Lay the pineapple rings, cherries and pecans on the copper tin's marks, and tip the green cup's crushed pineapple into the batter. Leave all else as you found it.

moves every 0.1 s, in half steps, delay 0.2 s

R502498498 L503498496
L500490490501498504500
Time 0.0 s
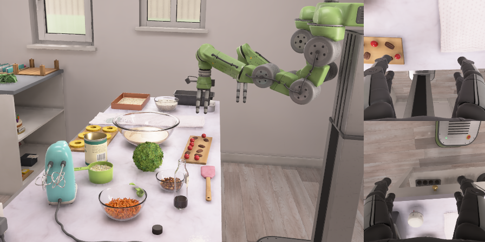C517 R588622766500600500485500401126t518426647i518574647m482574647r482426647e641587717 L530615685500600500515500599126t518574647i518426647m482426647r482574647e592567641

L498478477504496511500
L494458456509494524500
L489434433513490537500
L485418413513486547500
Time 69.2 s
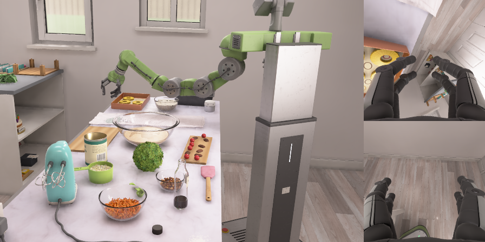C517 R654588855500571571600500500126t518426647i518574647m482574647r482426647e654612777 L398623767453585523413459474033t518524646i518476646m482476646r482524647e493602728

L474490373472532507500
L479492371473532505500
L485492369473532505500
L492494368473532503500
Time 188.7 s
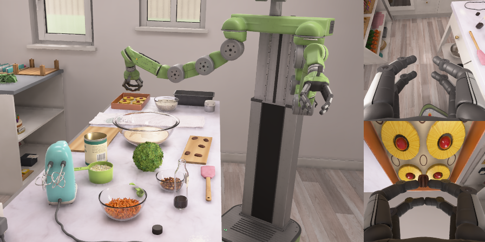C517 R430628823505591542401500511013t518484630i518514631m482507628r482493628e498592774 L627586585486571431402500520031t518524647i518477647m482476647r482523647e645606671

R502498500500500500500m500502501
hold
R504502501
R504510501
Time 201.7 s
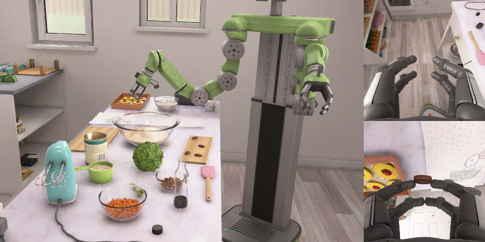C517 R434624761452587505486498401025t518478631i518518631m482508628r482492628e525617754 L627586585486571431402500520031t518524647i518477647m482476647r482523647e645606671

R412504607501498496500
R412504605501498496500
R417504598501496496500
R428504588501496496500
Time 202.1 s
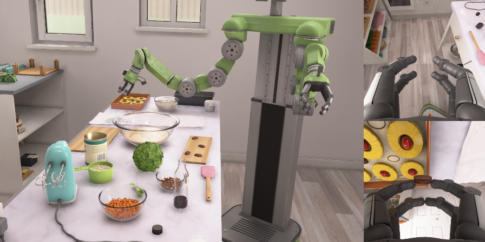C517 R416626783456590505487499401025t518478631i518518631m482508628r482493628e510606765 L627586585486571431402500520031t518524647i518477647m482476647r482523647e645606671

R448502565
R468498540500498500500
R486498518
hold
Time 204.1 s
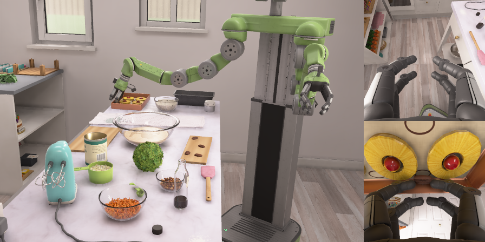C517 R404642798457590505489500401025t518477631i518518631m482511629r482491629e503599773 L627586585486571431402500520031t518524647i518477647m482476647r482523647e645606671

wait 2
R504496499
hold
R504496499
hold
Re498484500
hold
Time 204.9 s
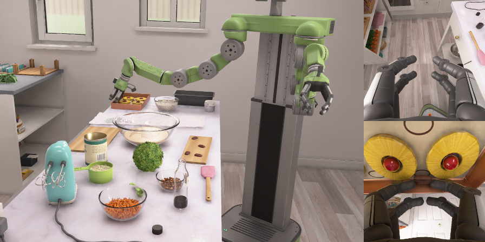C517 R404642798457590505489500401025t518477631i518518631m482511629r482491629e503599772 L627586585486571431402500520031t518524647i518477647m482476647r482523647e645606671

hold
Rt500502499i500496498
R504500501t500501500i500499500
Rt500499500i500501500e498488500
Ri500502500m500502500r500498500
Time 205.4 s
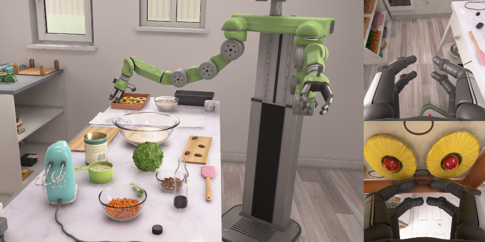C517 R404642798457590505489500401025t518477631i518518631m482511629r482491629e503598772 L627586585486571431402500520031t518524647i518477647m482476647r482523647e645606671

Rt500498500i500503500m500503500r500497500
R502496500t500496500i500506500m500510501r500489501
R502490500t500494499i500508499m500514501r500484501
R504480499t500497500i500506499r500486501
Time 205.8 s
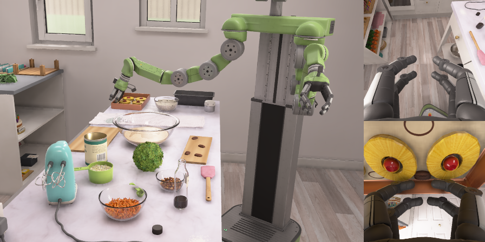C517 R404642798457590505489500401030t518475631i518521631m482514629r482487629e503598772 L627586585486571431402500520031t518524647i518477647m482476647r482523647e645606671

R507462495m500508501
R513446486t500501500i500501500
R529442467500498500500t500501500
R548450444500496498500
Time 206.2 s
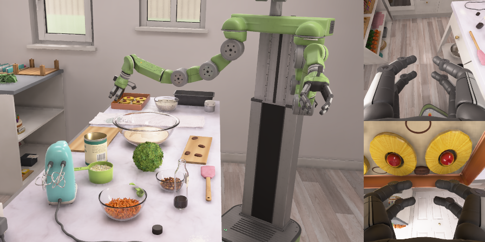C517 R405635797457590505489500401039t518472631i518527630m482526631r482474630e503597772 L627586585486571431402501520031t518524647i518477647m482476647r482523647e645606671

R567464421500494498500
R576478405498492498500
R583486398498490498500
R584488396498488498500
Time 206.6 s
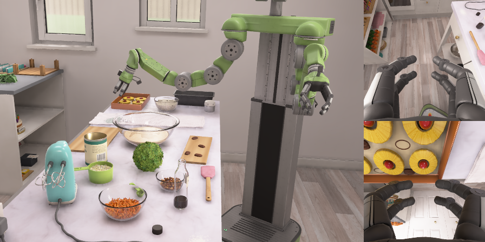C517 R417627781457590504493501400038t518473631i518527630m482527631r482473630e511605764 L627586585486571431402501520031t518524647i518477647m482476647r482523647e645606671

R584490396500488498500
R584490396500486498500
R586490397498484498500
R586488397498484498500
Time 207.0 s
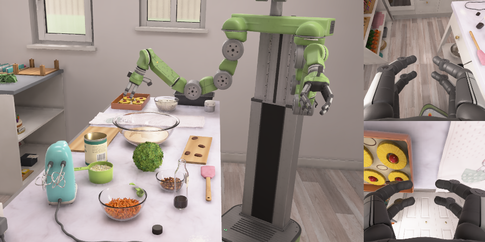C517 R433625759457590500502501400038t518473631i518527630m482527631r482473630e524613755 L627586585486571431402501520031t518524647i518477647m482476647r482523647e645606671

R584488396498482498500
R584490396500480498500
R584490396500478498500
R584490396498476498500
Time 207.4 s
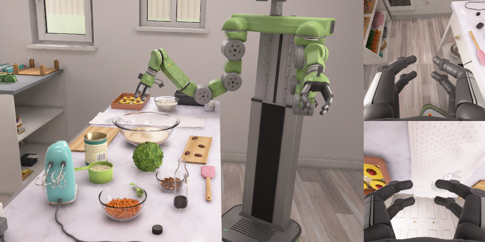C517 R451623737457590495514501401038t518473631i518527630m482527631r482473630e536616747 L627586585486571431402501520031t518524647i518477647m482476647r482523647e645606671

R583490398498476498500
R583492398500474498500
R584490396500472498500
R584490396498472498500
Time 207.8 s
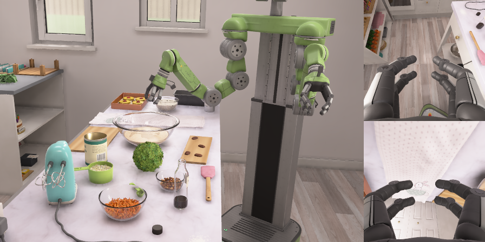C517 R468621715459590488531501405038t518473631i518527630m482527631r482473630e546616743 L628587585486571431402501520031t518524647i518477647m482476647r482523647e645606671

R583490398498470498500
R581490398498468498500
R582490396498468498500
R581490398500470500500
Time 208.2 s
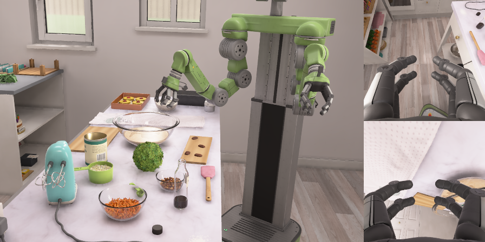C517 R485618693463591480550501413038t518473631i518527630m482527631r482473630e552615739 L628587585486571431402500520031t518524647i518477647m482476647r482523647e645606671

R583494398500470500500
R583498398498470500500
R581510402498470500500
R574526407498474498500
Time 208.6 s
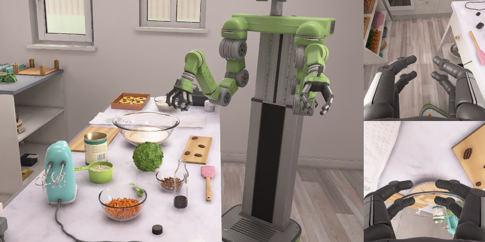C517 R501617671468591473567502426038t518473631i518527630m482527631r482473630e555614732 L628587585486571431402500520031t518524647i518477647m482476647r482523647e645606671

R563544421498478498500
R551556439498482500500
R534552460498488500500
R519538477498494500500
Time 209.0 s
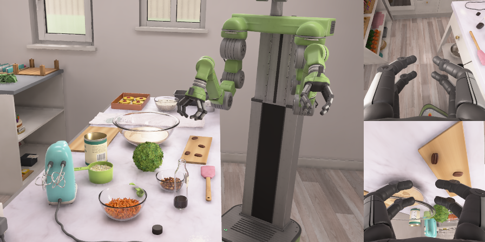C517 R515625654473591468578501438038t518473631i518527630m482527631r482473630e557619726 L628587585486571431402500520031t518524647i518477647m482476647r482523647e645606671

R507518493
R504506501
R502500502
hold
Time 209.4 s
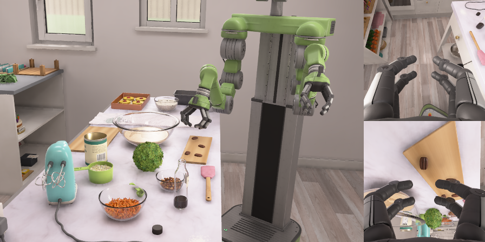C517 R517631650474591467580501440038t518473631i518527630m482527631r482473630e558622726 L628587585486571431402500520031t518524647i518477647m482476647r482523647e645606671

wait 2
R499500504
hold
R499500504
hold
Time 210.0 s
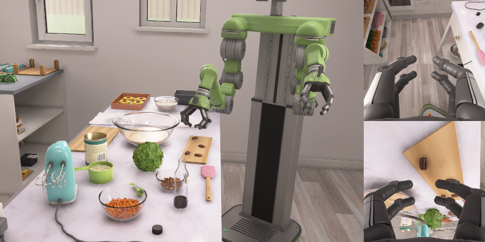C517 R517631651474591467580501440038t518473631i518527630m482527631r482473630e558622726 L628587585486571431402500520031t518524647i518477647m482476647r482523647e645606671

hold
R501510504500498500500
R501522504
R501536504
R501546504498498498500
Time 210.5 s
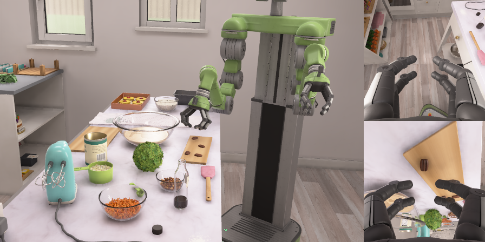C517 R517633651474591467580501440038t518473631i518527630m482527631r482473630e559624727 L628587585486571431402500520031t518524647i518477647m482476647r482523647e645606671

R501546504
R502540502
R502526502
R502514502
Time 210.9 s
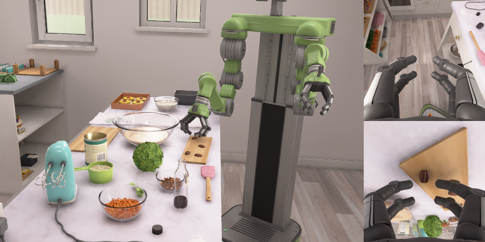C517 R517643651476591466581500441038t518473631i518527630m482527631r482473630e560628731 L628587585486571431402500520031t518524647i518477647m482476647r482523647e645606671

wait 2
Ri500500501
Rt500501501
Rt500503501i500498501m500497500r500502501
Rt500509501i500492501m500491500r500508501
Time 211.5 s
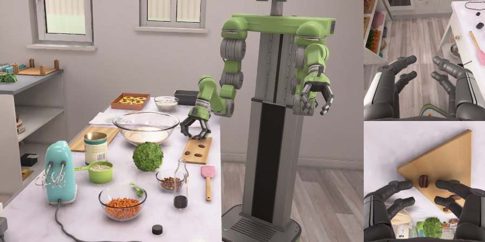C517 R517644651476591466581499441038t518473630i518527630m482527631r482473630e560628731 L628587585486571431402500520031t518524647i518477647m482476647r482523647e645606671

R500502502t500511500i500488500m500488500r500512500
Rt500509500i500488500m500488500r500512500
Rt500507500i500489500m500495500r500507500
Rt500505501i500496501m500495500r500505500
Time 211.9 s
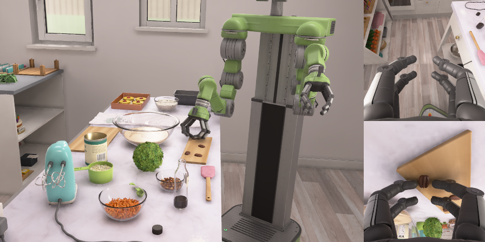C517 R517644651476591466581500441018t518483630i518517630m482516631r482483631e560628731 L628587585486571431402500520031t518524647i518477647m482476647r482523647e645606671

Rt500494500i500499500m500499499r500501499
Rt500496498i500496497m500496497r500504497
Rt500497498i500495497m500495497r500505497
Rt500503499i500493498m500493498r500507498
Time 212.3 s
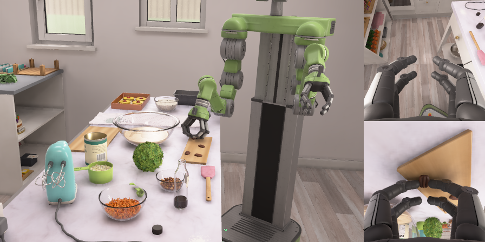C517 R517644651476591466581500441016t518482630i518514630m482512630r482488630e560628731 L628587585486571431402500520031t518524647i518477647m482476647r482523647e645606671

hold
hold
Rt500504499i500494497m500497499
Ri500494497
